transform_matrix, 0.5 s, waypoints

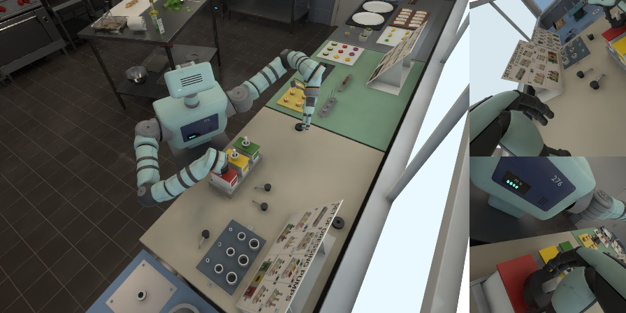R 377 -2 144, 0 0 -100, -76 66 0, 56, tips 13 5 104, 20 74 106, 5 73 106. L 412 381 250, 0 0 -100, -82 58 0, 46, tips 13 -10 104, 20 -68 106, 5 -68 105. Base. Camera 1020 -205 1019, -59 24 -77, 45 89 -7
right matrix: -0.655 -0.756 -0.003 0.377 -0.756 0.655 0.003 -0.002 0.000 0.004 -1.000 0.144; gripper: 0.056; thumb: 0.013 0.005 0.104; index: 0.020 0.074 0.106; middle: 0.005 0.073 0.106
left matrix: -0.579 -0.816 0.001 0.412 -0.816 0.579 -0.002 0.381 0.002 -0.002 -1.000 0.250; gripper: 0.046; thumb: 0.013 -0.010 0.104; index: 0.020 -0.068 0.106; middle: 0.005 -0.068 0.105
base: 0.000 0.000 0.000

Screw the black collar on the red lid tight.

right matrix: -0.610 -0.792 -0.001 0.377 -0.792 0.610 0.004 -0.002 -0.003 0.003 -1.000 0.145; gripper: 0.048; thumb: 0.013 0.010 0.104; index: 0.020 0.070 0.106; middle: 0.005 0.068 0.106
left matrix: -0.579 -0.815 0.000 0.412 -0.815 0.579 -0.002 0.380 0.001 -0.002 -1.000 0.250; index: 0.020 -0.069 0.106
